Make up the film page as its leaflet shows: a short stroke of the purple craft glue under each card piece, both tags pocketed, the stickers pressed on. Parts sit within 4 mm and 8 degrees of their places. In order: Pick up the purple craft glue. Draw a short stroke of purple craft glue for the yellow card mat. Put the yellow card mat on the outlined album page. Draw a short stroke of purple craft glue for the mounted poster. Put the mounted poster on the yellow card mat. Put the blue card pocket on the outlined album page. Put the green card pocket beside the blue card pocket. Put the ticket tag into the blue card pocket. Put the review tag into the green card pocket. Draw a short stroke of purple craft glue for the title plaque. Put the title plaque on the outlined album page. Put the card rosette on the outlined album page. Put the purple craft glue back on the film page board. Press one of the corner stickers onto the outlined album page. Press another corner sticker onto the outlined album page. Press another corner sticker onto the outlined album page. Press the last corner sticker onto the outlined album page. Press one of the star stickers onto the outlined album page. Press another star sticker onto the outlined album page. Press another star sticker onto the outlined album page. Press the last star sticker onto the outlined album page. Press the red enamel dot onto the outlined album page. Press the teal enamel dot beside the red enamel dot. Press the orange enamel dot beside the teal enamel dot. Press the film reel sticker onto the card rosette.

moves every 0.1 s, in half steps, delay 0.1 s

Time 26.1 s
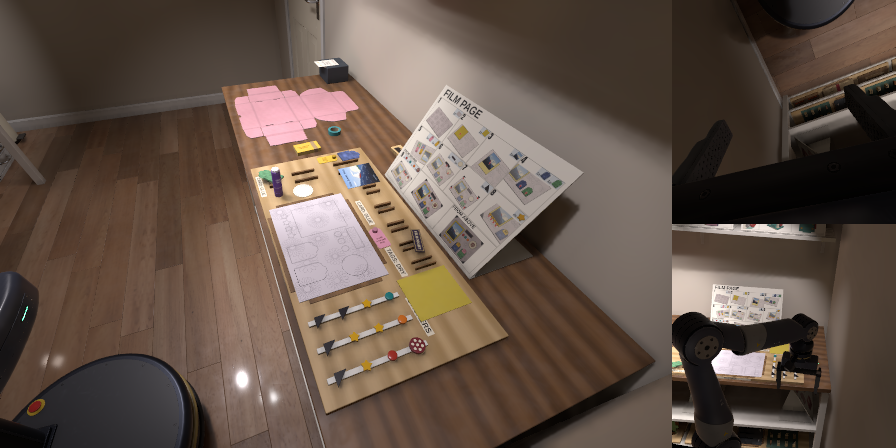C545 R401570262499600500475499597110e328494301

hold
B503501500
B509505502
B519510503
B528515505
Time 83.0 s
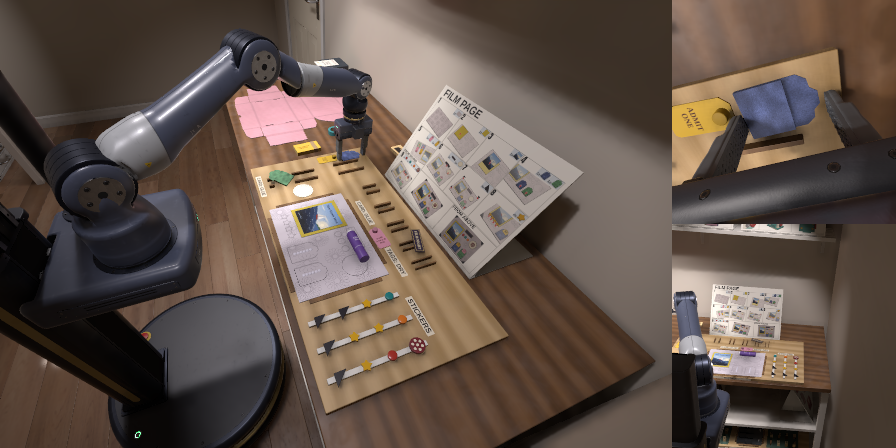C545 R519645472498600499592503540076e462555420

R499500497500500500490
hold
hold
hold
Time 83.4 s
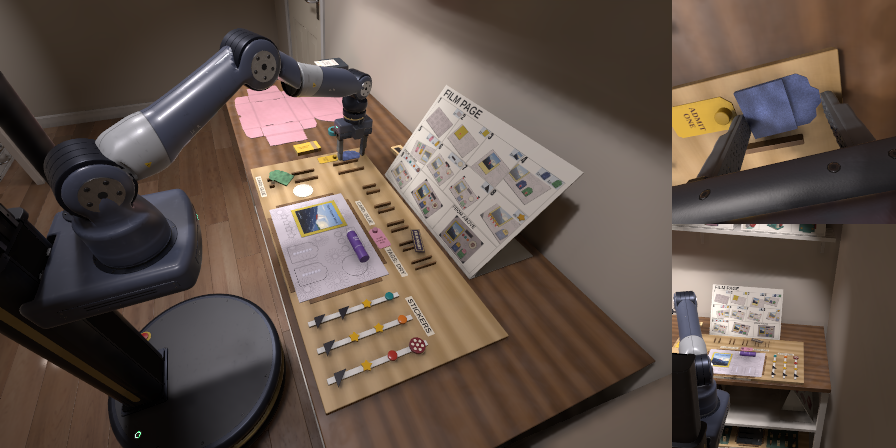C545 R519645472498600499592503540069e462555420

R499500497500500500495
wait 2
R499474497
R497448488
R485444451
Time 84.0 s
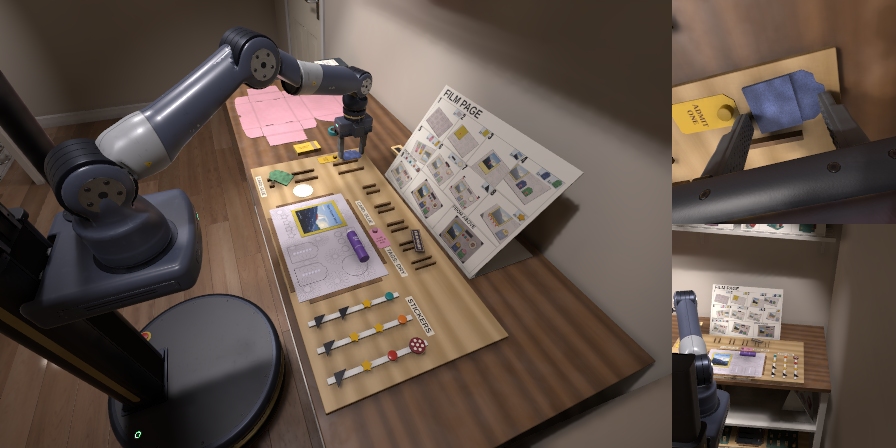C545 R519640471498600499592502540064e461551419

R479466435500502500500
R487486461
hold
hold
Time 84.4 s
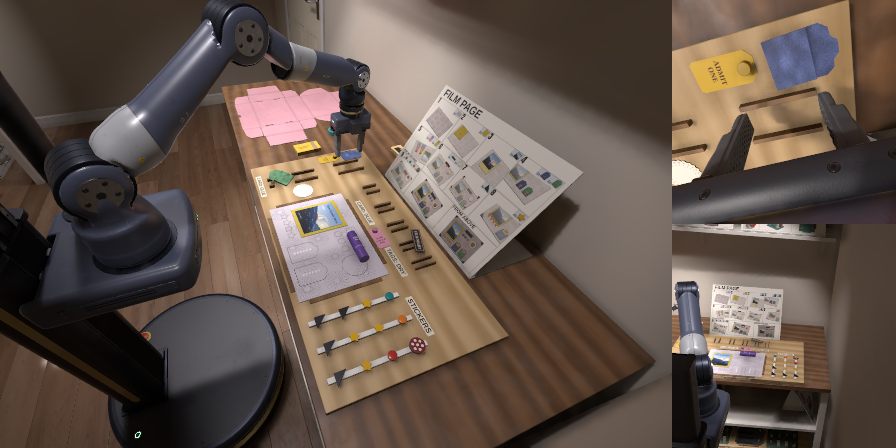C545 R517636463498600499592502539064e459541414

R503498504500478500492
R507498510503456499500
R508500517503438499500
R509500519501426498500
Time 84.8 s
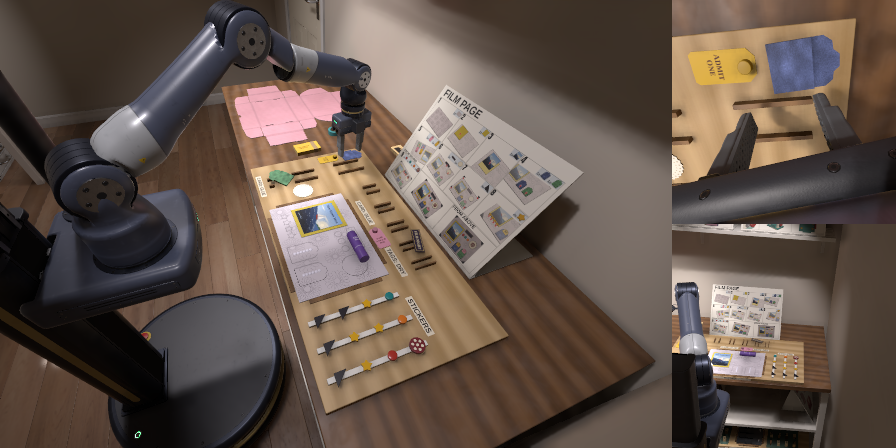C545 R518636465498600500577502564056e460543415

R510502520500422500500
R512500521502420501500
R512500521502418501500
R510500520501418498500
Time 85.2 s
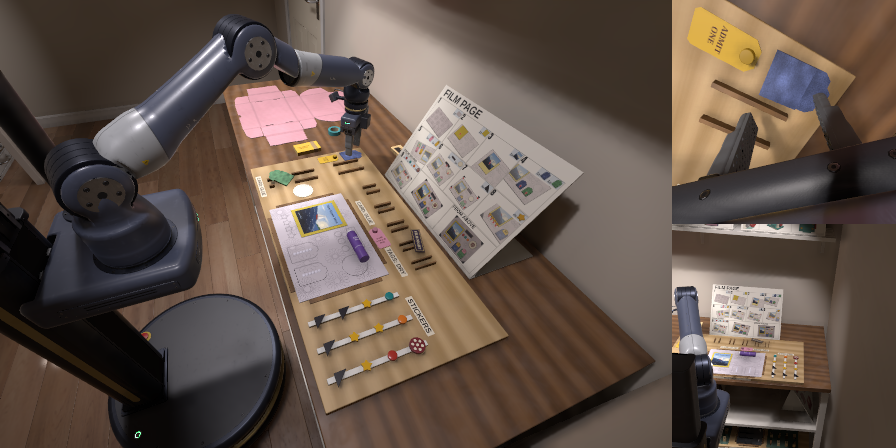C545 R521636470498600499526501596056e461550418

R510502520501420498500
R510502520500424500500
R510500516500434500500
R507500510501450498500
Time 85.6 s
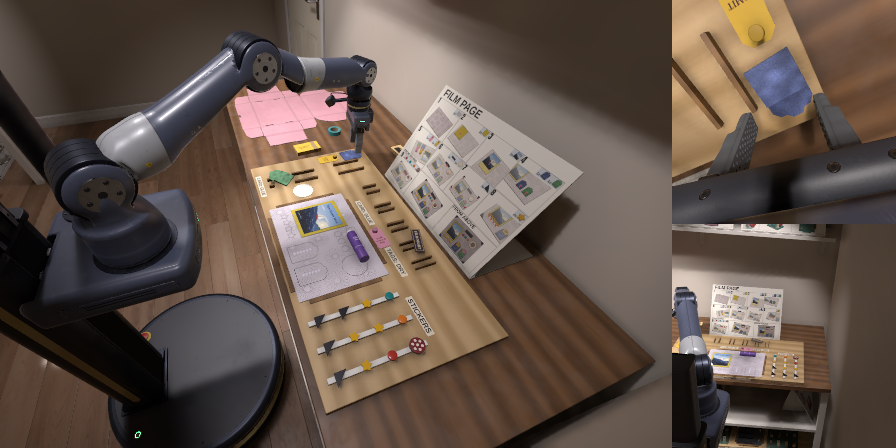C545 R523637475499600499471501596056e463557421

R502498505501472498500
hold
hold
hold
R499514497502500501500
